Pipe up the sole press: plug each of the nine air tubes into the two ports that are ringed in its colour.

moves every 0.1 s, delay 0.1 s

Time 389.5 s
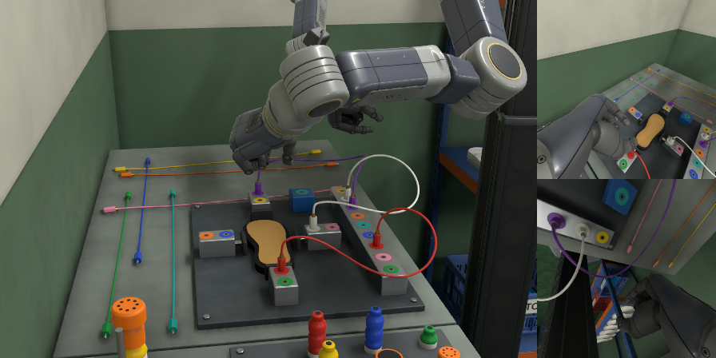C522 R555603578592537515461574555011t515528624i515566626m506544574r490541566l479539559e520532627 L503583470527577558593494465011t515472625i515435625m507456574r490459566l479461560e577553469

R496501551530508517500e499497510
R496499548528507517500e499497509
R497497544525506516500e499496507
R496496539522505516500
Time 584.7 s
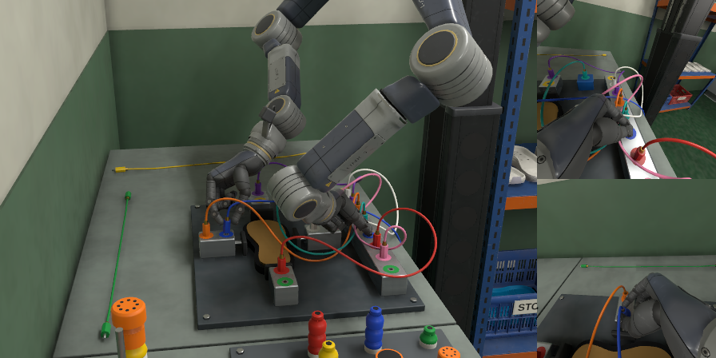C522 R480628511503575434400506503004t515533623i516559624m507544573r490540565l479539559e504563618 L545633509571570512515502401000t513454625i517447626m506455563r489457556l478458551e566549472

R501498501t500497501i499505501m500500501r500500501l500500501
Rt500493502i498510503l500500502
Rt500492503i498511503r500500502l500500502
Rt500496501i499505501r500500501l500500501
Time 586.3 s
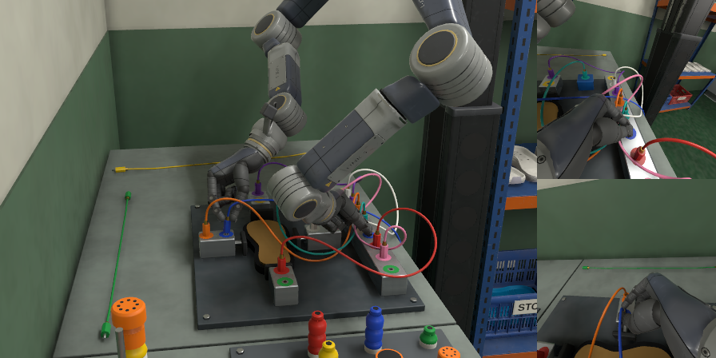C522 R481627511502574433400505502000t515537624i516557625m507544568r490540560l479539555e504563618 L545633509571570512515502401000t513454625i517447626m506455563r489457556l478458551e566549472

R501501502t501508498m500500497r500501498
R500502503m500500497l500501498
R501504504i501493498r500501498
R503507504t501507498i501494498l500501499
R504510504t500507498m500500501r499502500
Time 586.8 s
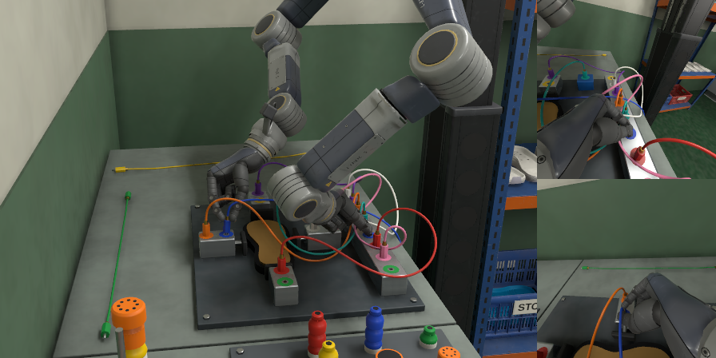C522 R480627511502574433400505502000t516537624i516557625m507544564r490541558l479540553e504563619 L545633509571570512515502401000t513454625i517447626m506455563r489457556l478458551e566549472

R504512504r499501501l500500501
R504511504t499509497i501492498
Rt497510497i501491497
Rt496511496i501489496m500500499r500501499l500500499
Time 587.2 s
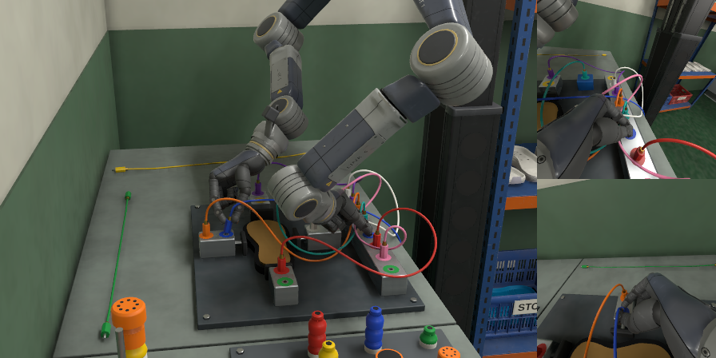C522 R481629512502574432400505502000t520536625i517558625m507544565r490542558l478541553e505564620 L545633509570570512515502401000t513454625i517447626m506455563r489457556l478458551e566549472

hold
hold
Rt496512496i502489496m500501498r500501498l500501499
hold
hold
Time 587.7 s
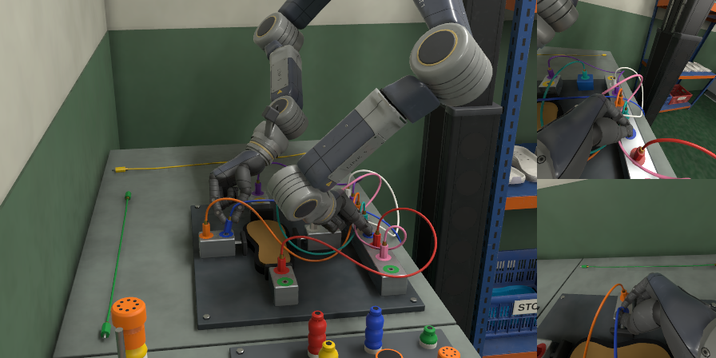C522 R481629512502574432400505502000t521536624i517558625m507545563r490543556l478541551e505564620 L545633509571570512515502401000t513454625i517447626m506455563r489457556l478458551e566549472

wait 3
R501504501500500500500
R501501501t495508498i500492498m499500502r500499501l501499501
R501500501t495500499i499500499m499498506r500496504l501498503e498498499
R501500501t495493500i499506500m500499507r500498508l501497506e498497498
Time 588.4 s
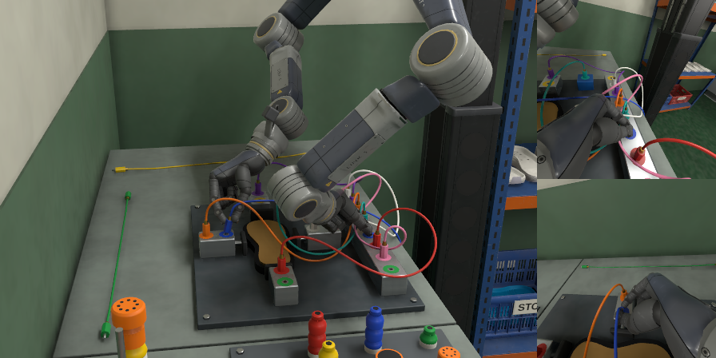C522 R481629512502573432400505502001t520536624i517558625m507545563r490543556l478541551e505565620 L545633509571570512515502401000t513454625i517447626m506455563r489457556l478458551e566549472

Rt495492500i499507500m500499508r500499505l501499507
Rt496493500i499507500r500500503
Ri499503500m500499504r500500502
Rt500499500m500500502r500500502l500500501
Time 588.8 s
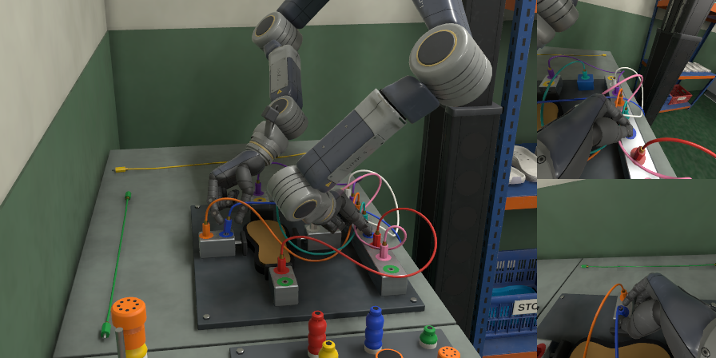C522 R481629512502574432400505502011t515529624i515565625m506544572r490541563l479539558e504564620 L545633509571570512515502401000t513454625i517447626m506455563r489457556l478458551e566549472

Rr500500502
R501499501t500501500r500500502
Rt500501500
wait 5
R501499501
R501496499t500502500i500499500
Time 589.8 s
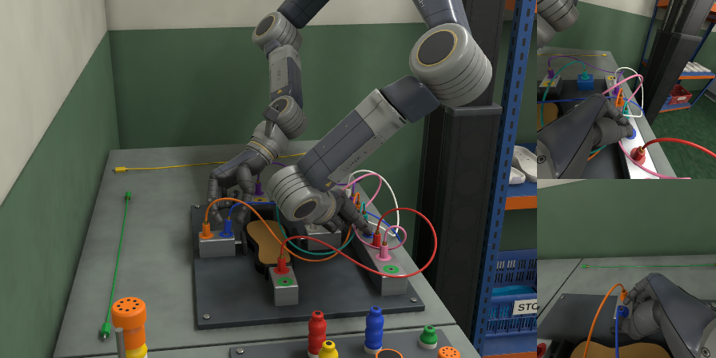C522 R481629512502574432400505502011t515528624i515566625m506543574r490540566l478539559e504564620 L545633509571570512515502401000t513454625i517447626m506455563r489457556l478458551e566549472

R500493498t501506499i501494499m500500499r500500498l500500499
Rt500501500i500499500m499500500r500499500l501500500
R500498500501500500500t501504499i501496499m500500499r500500499l501500499
R501499501t500499501i500501501m500500501r500500501l500500501
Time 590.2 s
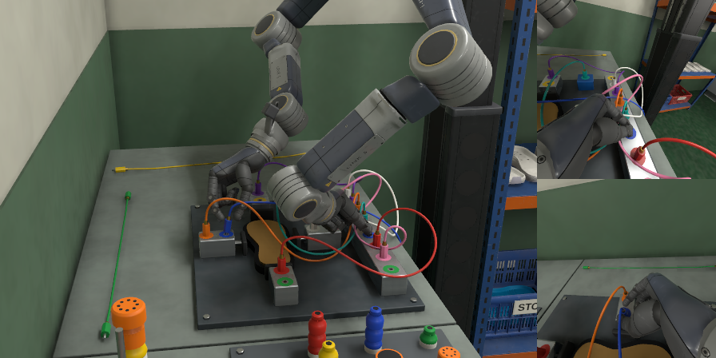C522 R481627512503574433400505502007t515531624i515563625m506543574r490540565l479539559e504564619 L545633509571570512515502401000t513454625i517447626m506455563r489457556l478458551e566549472

Rt500502500i500498500m500501500l500500501
Rt500506499i500494499m500500498r500500498l500500498
Rt500504500i500496500m500500501r500500501l501500500
Ri500499501m500500501r500500501
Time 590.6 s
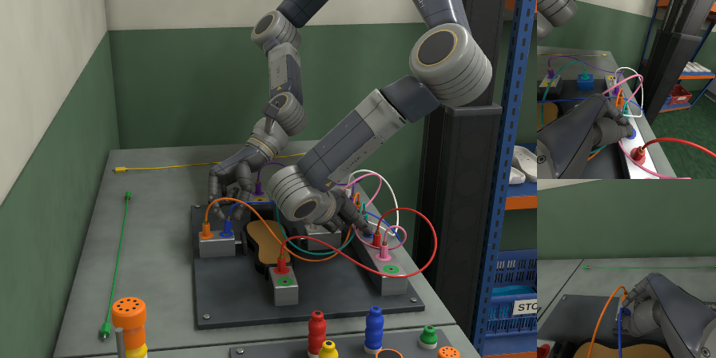C522 R481627512502574433400505502002t515535624i516560625m506544573r490540565l479539558e504563619 L545633509571570512515502401000t513454625i517447626m506455563r489457556l478458551e566549472

Rt500501501i500503501l500500501
Rt500501499i500498499r500500499
Rt500503499i501495498m500500497r500500497l500500498
Rt500505498i501492498l501500497
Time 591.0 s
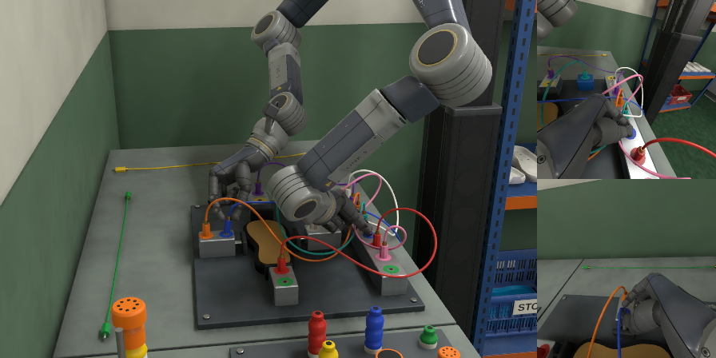C522 R481627512503574433400505502001t515536624i516560625m506544574r490540566l479539559e504563619 L545633509571570512515502401000t513454625i517447626m506455563r489457556l478458551e566549472

Rt500504499i501495499m500500497r500500497
Ri500495499m500500497r500500497l500500498
Rm500500497r500500497l500500498
Rt500504499m500500497l500501498
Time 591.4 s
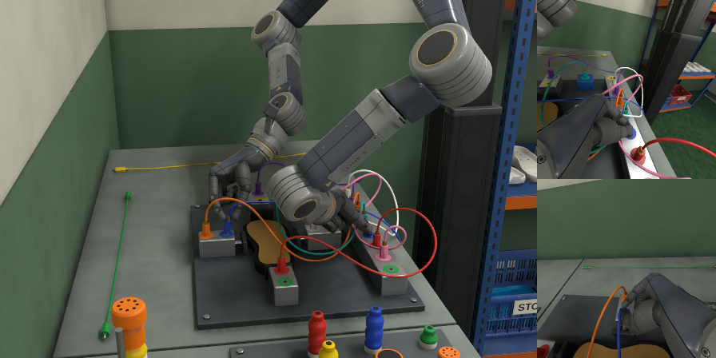C522 R481627512502574433400505502000t515537624i516559625m506544570r490540562l479539556e504563619 L545633509571570512515502401000t513454625i517447626m506455563r489457556l478458551e566549472

Rm500500497r500501498
Rt501505499i501494498m500500497l500501499
R499500501l500501498
R497501501r500501498
R498504502t500506498m500500499
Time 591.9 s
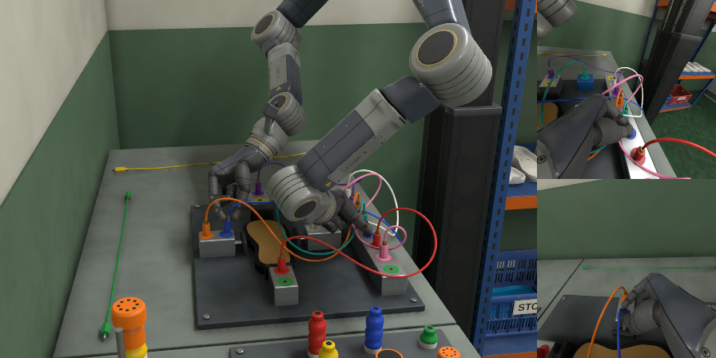C522 R481627511503574433400505502000t516536624i516558625m507544566r490541559l478541553e504563619 L545633509571570512515502401000t513454625i517447626m506455563r489457556l478458551e566549472

R501506503t500507498i501493498m500500498
R502508504t500509498i501492498r499501498l500501499
R503510504t499510497i501491497m500501498
R502510503t498511497i501490497
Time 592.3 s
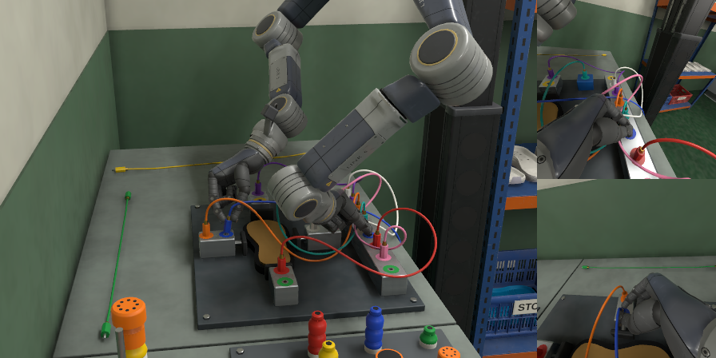C522 R481628512502574433400505502000t518536624i516557625m507544564r490542557l478542552e504564619 L545633509570570512515502401000t513454624i517447626m506455563r489457556l478458551e566549472

Rt497511496r500501499l500500499
Rt496508498i501493498
Rt496507498i501494498m500499501r500500501l501499501
R501507502
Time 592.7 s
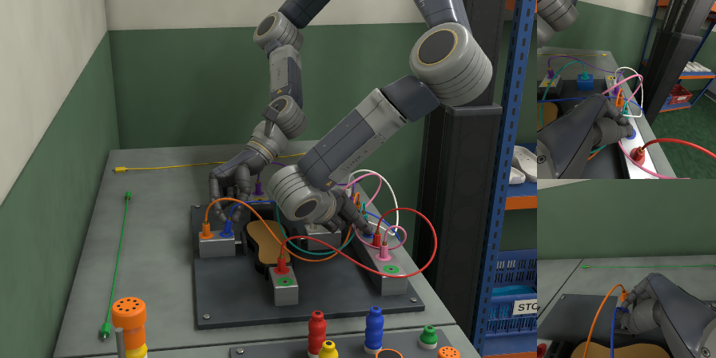C522 R481629512503574432400505502000t521536624i516557625m507545563r490543556l478542551e504564620 L545633509570570512515502401000t513454624i517447626m506455563r489457556l478458551e566549472

Rm500499503r500499502l501499502
hold
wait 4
R501504501500500500500t495506498i501495498m500500501r500500501l500500501
R501501501t494501499i500500499m500499503r500500502l500500502
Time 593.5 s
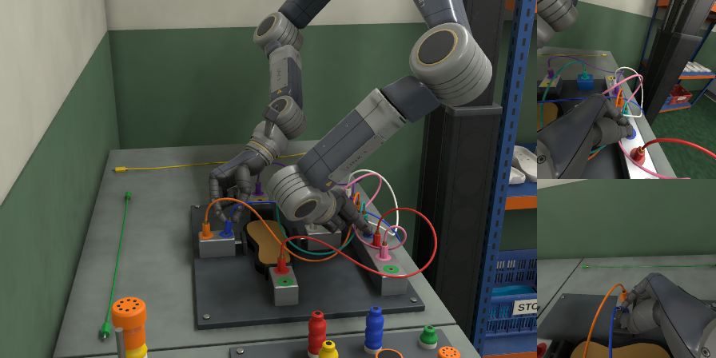C522 R481629512503574432400505502000t521536624i516557625m507544566r490542558l479541553e505564620 L545633509571570512515502401000t513454624i517447626m506455563r489457556l478458551e566549472

R500500501t494495500i499505500m500500505r500497504l501498503
R500500501500500501500t495493500i499507500r500499506l501499505
Rt496493500i499507501m499501504r500499505
Ri499504501l500500503
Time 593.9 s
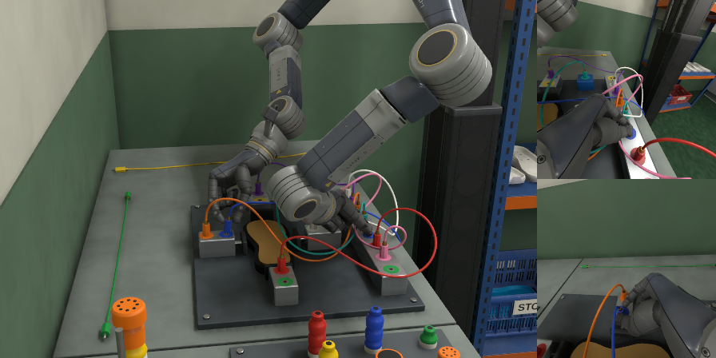C522 R481629512503573432400505502006t516532624i516562625m507544571r490540563l479539557e505565620 L545633509571570512515502401000t513454625i517447626m506455563r489457556l478458551e566549472

Rt500499500
Rm500499501r500500501
R501499501
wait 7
R501499501i501497499
R501496499501500499500t500503500i501495499
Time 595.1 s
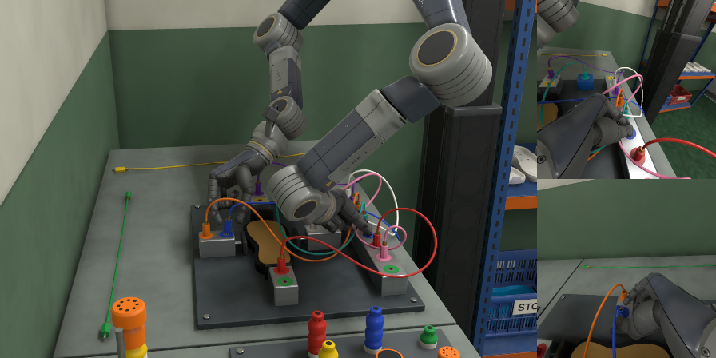C522 R481629512502573432400505502011t515529624i515566626m506543574r490540566l479539559e505565620 L545633509571570512515502401000t513454624i517447626m506455563r489457556l478458551e566549472

R501493497t500507499i501491498m500500498r500500498l500500498e494494494
R501494497t500501500i500499500m500500501r500500499l501500500
Ri499502500m500500501r500500501
Ri499504501r500500501l500500501
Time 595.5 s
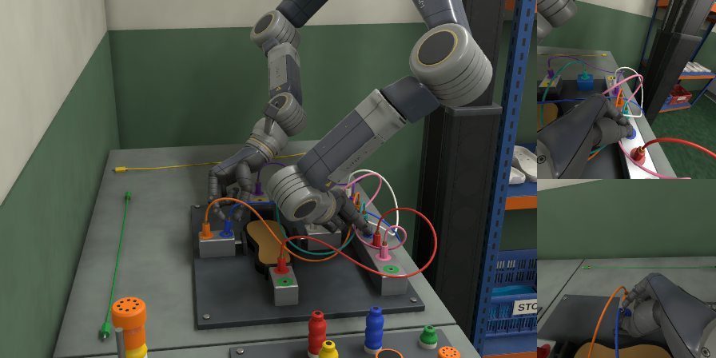C522 R481627511503574433400505502004t515533624i516559624m506543573r490540565l479539558e503563619 L545633509571570512515502401000t513454625i517447626m506455563r489457556l478458551e566549472

hold
hold
hold
hold
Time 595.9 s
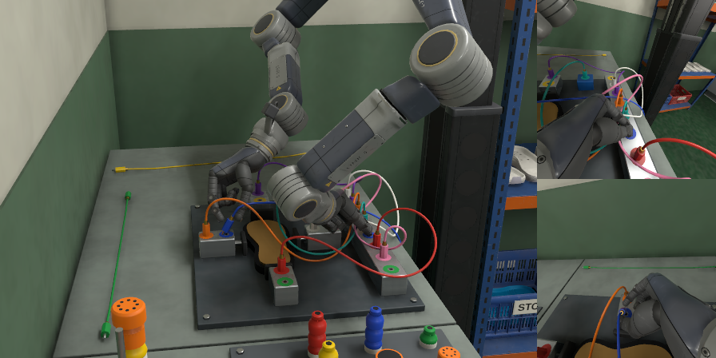C522 R481627511503574433400505502008t515530624i515563625m506543574r490540566l478539560e503563619 L545633509571570512515502401000t513454624i517447626m506455563r489457556l478458551e566549472

R500500501
hold
R500499501
hold
hold
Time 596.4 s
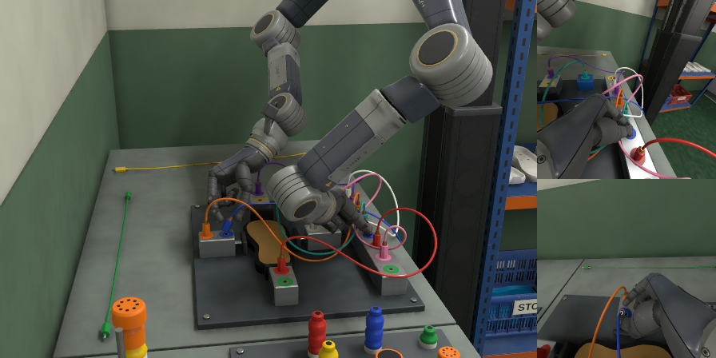C522 R481627511503574433400505502008t515530624i515563625m506543574r490540566l478539560e503563619 L545633509571570512515502401000t513454624i517447626m506455563r489457556l478458551e566549472

Rt500503500i501496500
Rt500505500i501495500
Ri501495500
Rt500505500i500496500
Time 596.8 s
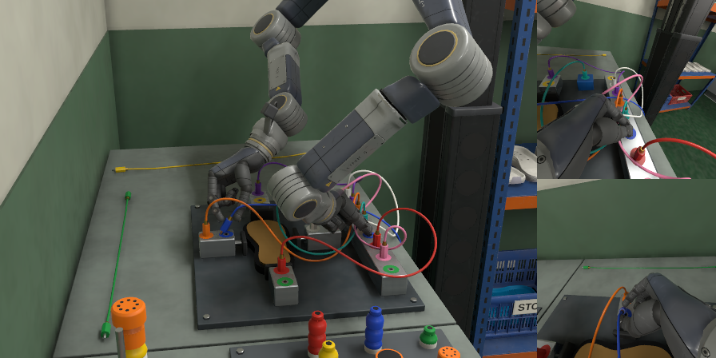C522 R481627511503574433400505502005t515532624i516561626m506543574r490540566l478539560e503563619 L545633509571570512515502401000t513454624i517447626m506455563r489457556l478458551e566549472

Rt500502499i500497499
Rt501507498i501492498m500500498r500500499l500500499
Rt501512497i502488496m500500497r500500497l501500497
Rt501513497i502487496m500500497
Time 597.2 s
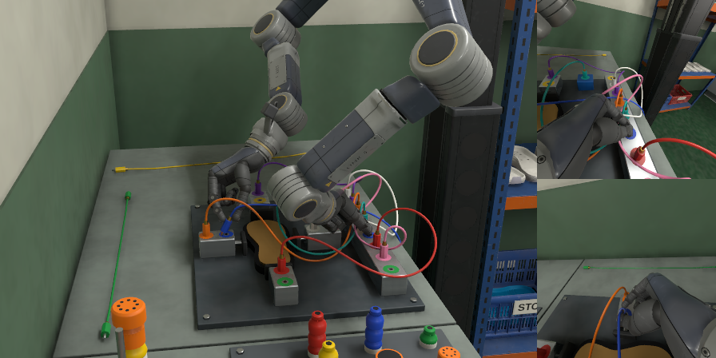C522 R481627511503574433400505502001t515534624i516558626m506543573r490540566l478539559e503563619 L545633509571570512515502401000t513454624i517447626m506455563r489457556l478458551e566549472

Rm500500497r500500497l501501497
Rm500500497r500500497l501501497
Rt501506498i501495499m500500497
Rt500503499i500498500m500500497r500500497l500500498
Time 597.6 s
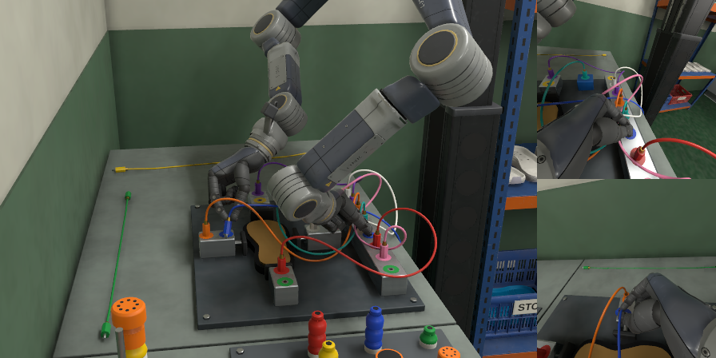C522 R481627511503574433400505502000t515537624i517553625m506543570r490540562l479540556e503563619 L545633509571570512515502401000t513454624i517447626m506455563r489457556l478458551e566549472

Rm500500497r500501498l500501499
Rt500505499m500501499
Rr500501500
Rt500504499m500500501r500501501l500499501
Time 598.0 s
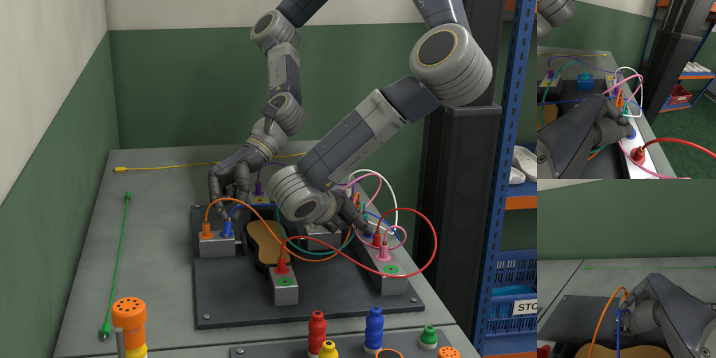C522 R481627511503574433400505502000t515536624i516553625m506544567r490541559l479541554e503563619 L545633509571570512515502401000t513454624i517447626m506455563r489457556l478458551e566549472

R499500502t501504499i500499500m500500502r500500502l500499502
R497502502m500499502l500499502
R498504503m500500503r500500502l500500502
R502505503t500499500i499504500m500500506r500500502l500500502
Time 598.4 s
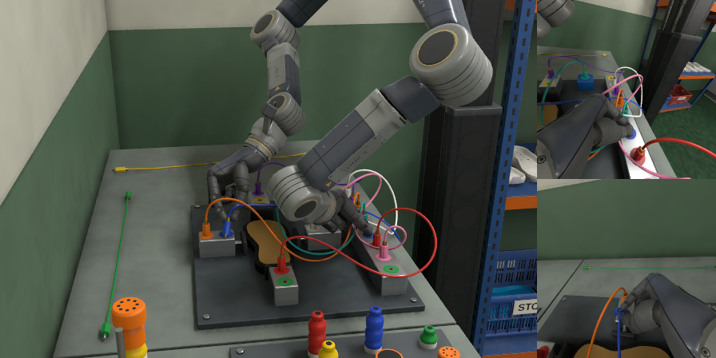C522 R480627511503574433400505502000t515538624i516553625m506544569r490541561l479540555e503563619 L545633509571570512515502401000t513454624i517447626m506455563r489457556l478458551e566549472

R503506503t500498500m500500505
R503506503r500500502l500500502
R502504503i500501500r500500502
Rl500500502
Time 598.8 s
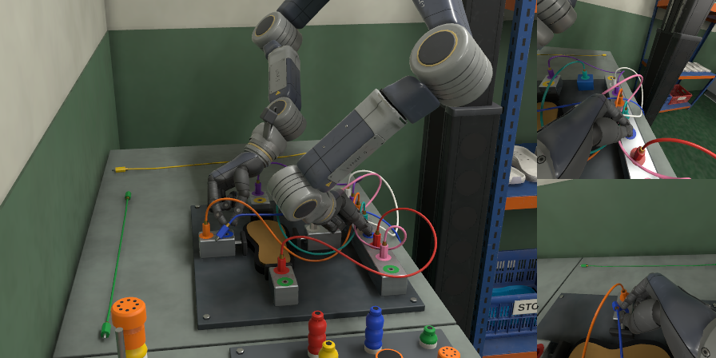C522 R481630512503574433400505502000t515537624i516556625m506544574r490541563l478540557e504564619 L545633509571570512515502401000t513454624i517447626m506455563r489457556l478458551e566549472

Rr500500502
hold
Rr500499501l501499501
hold
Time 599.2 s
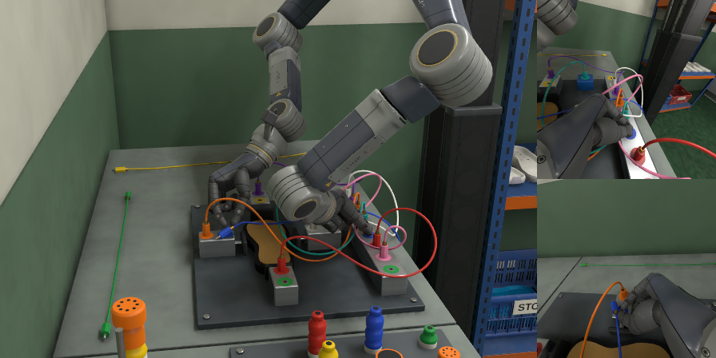C522 R481631513503574433400505502000t515537624i516556625m506544574r490541566l478540559e504564619 L545633509571570512515502401000t513454624i517447626m506455563r489457556l478458551e566549472

hold
R502498501
hold
R501500501
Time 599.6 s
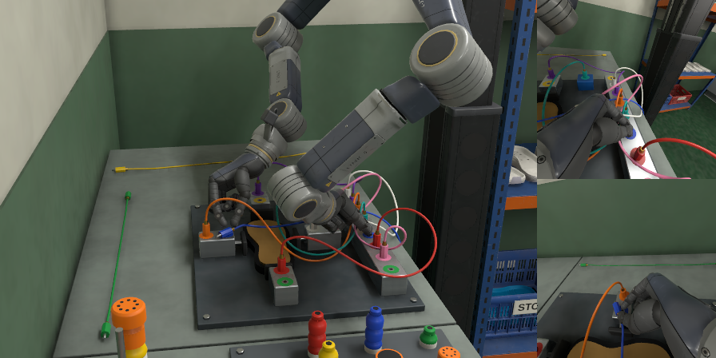C522 R481630513503574433400505502000t515537624i516556625m506544574r491540566l479539560e504564619 L545633509571570512515502401000t513454624i517447626m506455563r489457556l478458551e566549472

hold
hold
hold
hold
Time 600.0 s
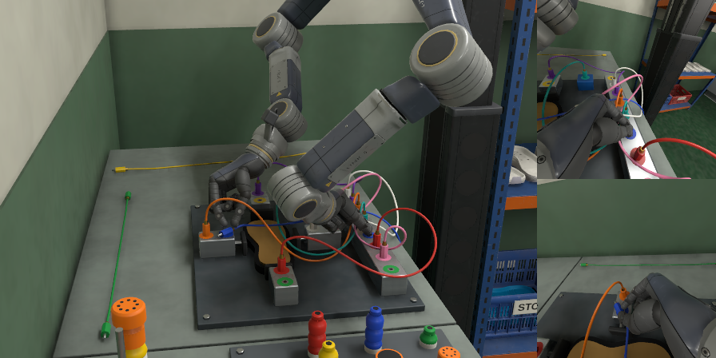C522 R481630512503574433400505502000t515537624i516556625m506544574r491540566l479539560e504564619 L545633509571570512515502401000t513454624i517447626m506455563r489457556l478458551e566549472

hold
hold
hold
hold
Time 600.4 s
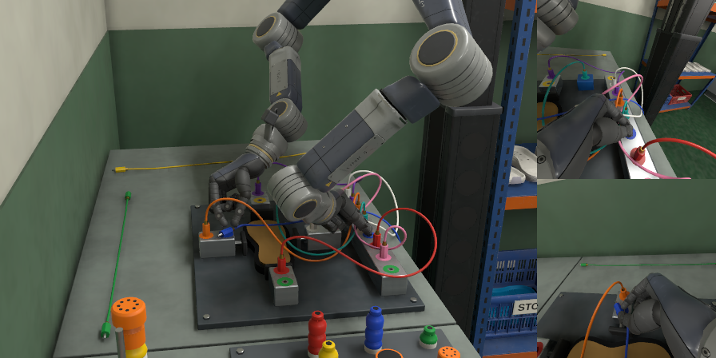C522 R481630513503574433400505502000t515537624i516556625m506544574r491540566l479539560e504564619 L545633509571570512515502401000t513454624i517447626m506455563r489457556l478458551e566549472

Rt500491500i499509500
R501500501
hold
R501499501
R500498501
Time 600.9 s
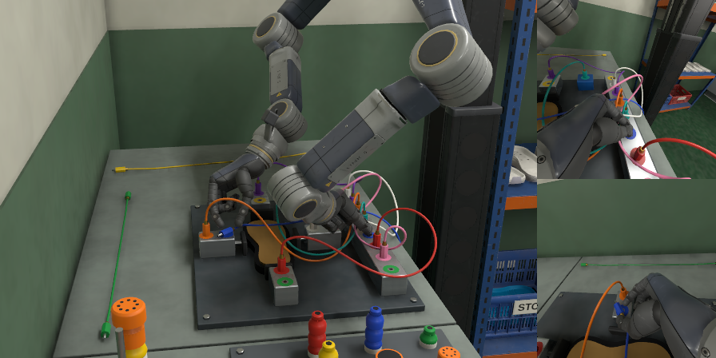C522 R481631513503574433400505502010t515529624i515564625m506544574r491540566l479539560e505564619 L545633509571570512515502401000t513454624i517447626m506455563r489457556l478458551e566549472

hold
hold
hold
hold
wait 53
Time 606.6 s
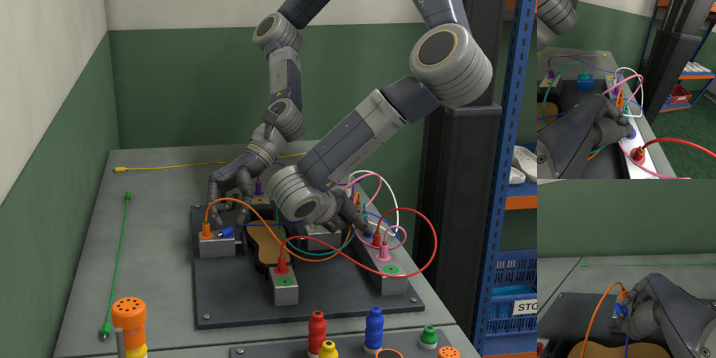C522 R481630512503574433400505502011t515528624i515565625m506544574r491540566l479539560e504564619 L545633509571570512515502401000t513454624i517447626m506455563r489457556l478458551e566549472

hold
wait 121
R502487511 L497496500i508539476
R502474520e491499526 L492491500t506471485i505530483m500501501r500500502l500501501
R501463518e488495524 L490486501t504495496i501508495m500503505r501502506l501501503
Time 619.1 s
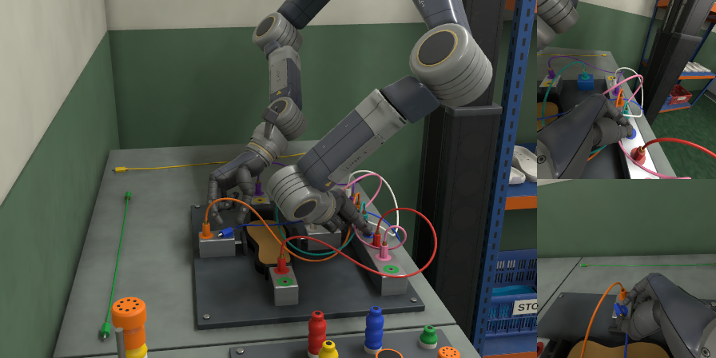C522 R481628514503574433400505502011t515528624i515565625m506544574r491540566l479539560e504565622 L545632508570570512515502401000t512453624i517447626m506455563r489457556l478458551e566549472

R501457510500499500500e486491515 L490484501t503515500i498491499m500502509l501503506
R501458503503496500500e483485507 L492482499t503517500i498488500m500501506r500502508l501501505
R502463500506492500500e481479501 L495480499m500500503l500501503
R502475498508488501500 L497479500m500500502l500500502
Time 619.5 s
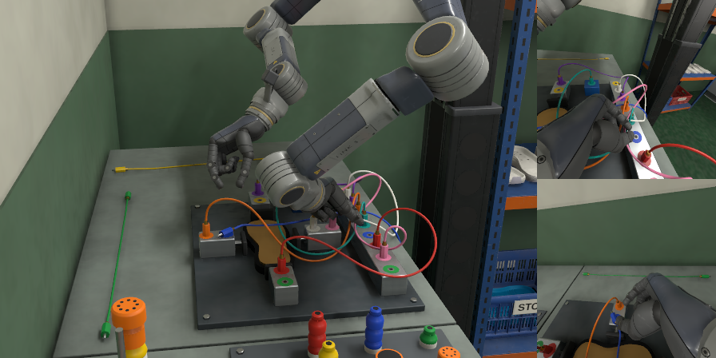C522 R481611519504575434400505500011t515528624i515565625m506544574r491540566l479539560e498561630 L540626508571570512515502401000t515464624i516442625m506457571r490460562l479461556e565546470

R502486498510485502500 L500479500l500500502
R502491499510485502500 L501478499m500500502
R502493499510485503500 L502478498m500499502l501500502
R502495499510485504500e487477492 L503479496
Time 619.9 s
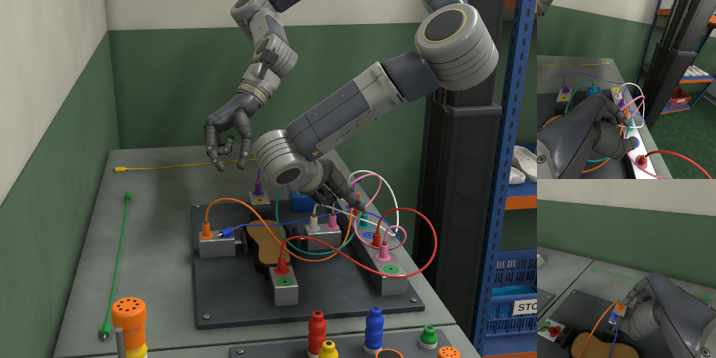C522 R482604518514584447402504480011t515528624i515565625m506544574r491540566l479539560e490551628 L539616507570570512515502401010t515471624i515435626m506457573r490460566l478461558e567541468

R502496499510485504500e488477490 L503480494
R503497498509485504500e490479490 L503481492e503486494
R503498499509485505500 L503482490
R502498499509485506500 L504483488
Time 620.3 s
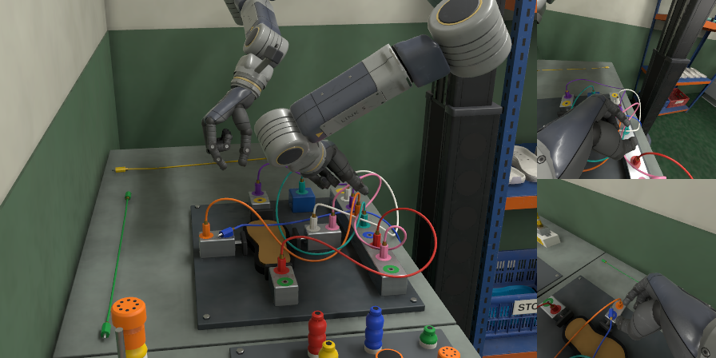C522 R483603518519591464409503459011t515528624i515565625m506544574r491540566l479539560e485542624 L540608504570570512515502401011t515472624i515435626m506456574r490460566l479461559e570535465

R503498499508485506500 L505485487
R504499499508485507500 L505487485
R504499499508485507500 L506488484
R504500499507485507500e498485489 L506490483
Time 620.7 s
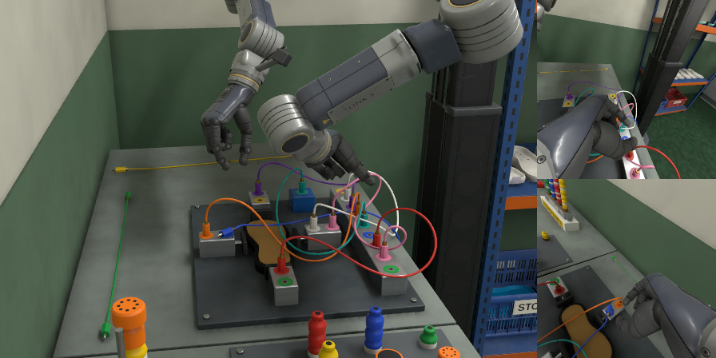C522 R484603518516597481420501440011t515528624i515565625m506544574r491540566l479539560e484535620 L542601498570570512515502401011t515472624i515435626m506456574r490460566l479461559e573531464

R503499499506485508500 L506492483
R504500499506485509500 L505493482
R504500500506485509500 L506494481e500492498
R504501500505485509500 L506495481e498492498
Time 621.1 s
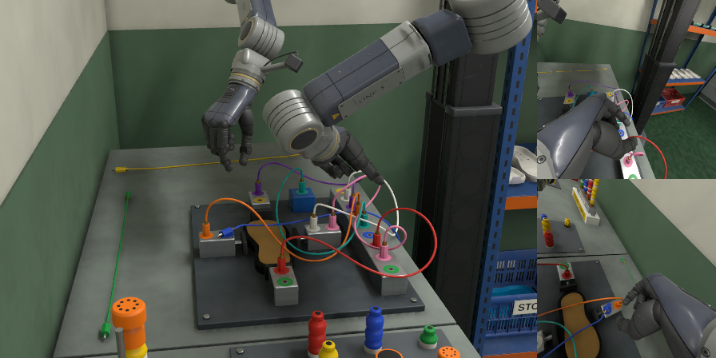C522 R485603517507600493436499423011t515528624i515565625m506544574r491540566l479539560e483530616 L544598490570570512516502401011t515472624i515435626m506456574r490460566l479461559e575528463

R504501500504486509500 L506496484
R505501500504486510500 L504497491
R505500500504485510500
R505501500503485510500e500492494
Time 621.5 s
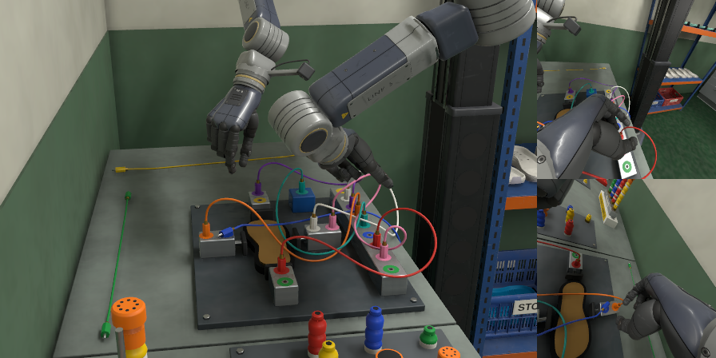C522 R486604517493600501455497411011t515528624i515565625m506544574r491540566l479539560e483527613 L546596483570570513516502401011t515472624i515435626m506456574r490460566l479461559e575525463

R505501501502485510500e500492494
R504502501502485510500
R504502501501485510500
R505502501500485511500 L501500501
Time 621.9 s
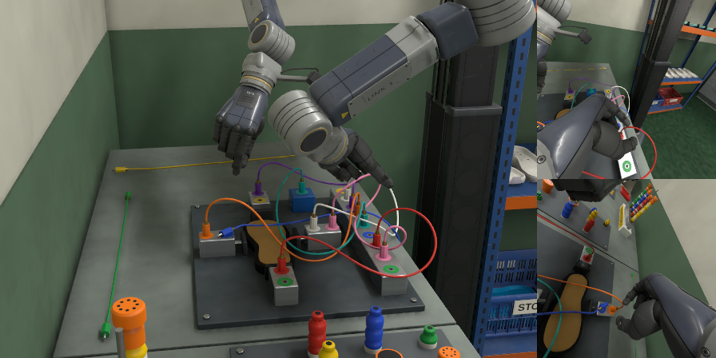C522 R487604516478597501477496403011t515528624i515565625m506544574r491540566l479539560e483524611 L546596483571570512515502401011t515472624i515435626m506456574r490460566l479461559e575525463

R505502502500485511500
R505503502499485510500
R504503502499485510500
R504503502498486510500e499500503
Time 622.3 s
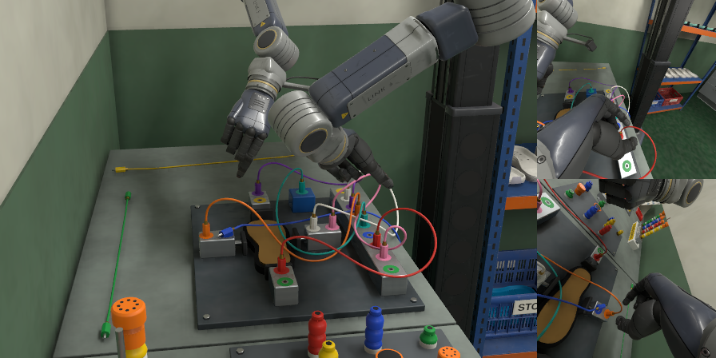C522 R488605516463592494501494400011t515528624i515565625m506544574r491540566l479539560e483524612 L546596483571570512515502401011t515472624i515435626m506456574r490460566l479461559e575525463

R503502502497486510500e499503505
R503503502497485510500
R504504503496485510500
R504504503496485510500
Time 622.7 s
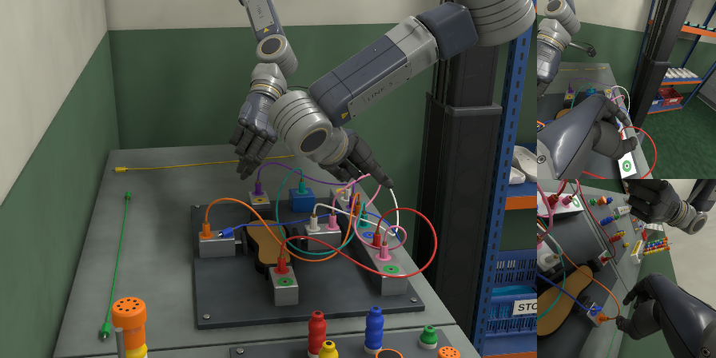C522 R489607516451585481525492403011t515528624i515565625m506544574r491540566l479539560e482525615 L546596483571570512515502401011t515472624i515435626m506456574r490460566l479461559e575525463

R503504502495485509500
R502505502494485509500
R502507503494486509500
R502514502494487508500
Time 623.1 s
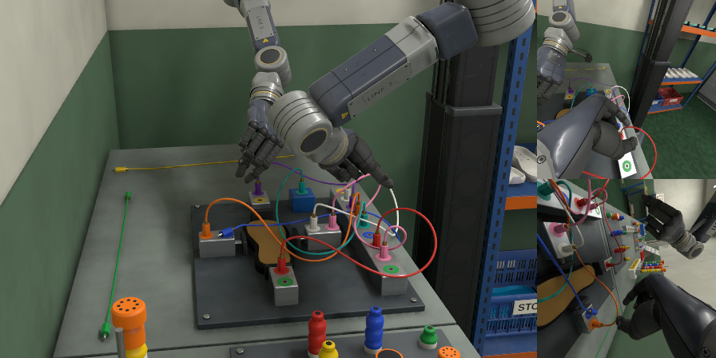C522 R489609516446576463547490412011t515528624i515565625m506544574r491540566l479539560e482534623 L546596483571570512515502401011t515472624i515435626m506456574r490460566l479461559e575525463

R500522501495489506500
R495531498497493503500
R490536493
R485530488
